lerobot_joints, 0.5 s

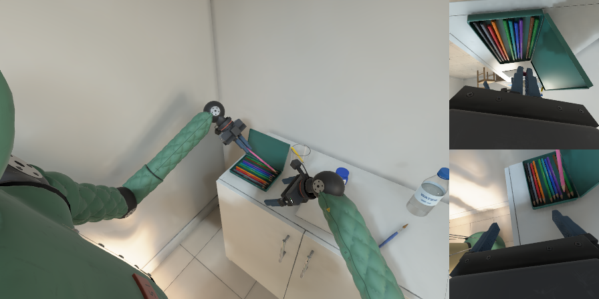R joints 31 29 -46 111 -109 70 -37, 662 36 76, 1 73 -68, 100 -1 0, 110. L joints 21 27 -8 101 73 -93 100, 766 242 102, 13 -71 -69, 94 -13 31, 7. Torso joints 745. Camera 154 -196 764, 55 51 -66, 64 -77 -6
{"right_j1.pos": 30.8, "right_j2.pos": 29.4, "right_j3.pos": -45.7, "right_j4.pos": 110.5, "right_j5.pos": -108.6, "right_j6.pos": 69.7, "right_j7.pos": -37.5, "right_grip.pos": 100, "left_j1.pos": 21.3, "left_j2.pos": 26.6, "left_j3.pos": -8.4, "left_j4.pos": 101.0, "left_j5.pos": 72.6, "left_j6.pos": -92.5, "left_j7.pos": 99.9, "left_grip.pos": 6, "t1.pos": 744.7}

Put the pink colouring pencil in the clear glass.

{"right_j1.pos": 28.8, "right_j2.pos": 33.2, "right_j3.pos": -44.0, "right_j4.pos": 115.4, "right_j5.pos": -107.1, "right_j6.pos": 70.1, "right_j7.pos": -36.5, "right_grip.pos": 100, "left_j1.pos": 30.1, "left_j2.pos": 27.2, "left_j3.pos": -17.2, "left_j4.pos": 108.0, "left_j5.pos": 62.3, "left_j6.pos": -94.0, "left_j7.pos": 97.1, "left_grip.pos": 0, "t1.pos": 744.1}
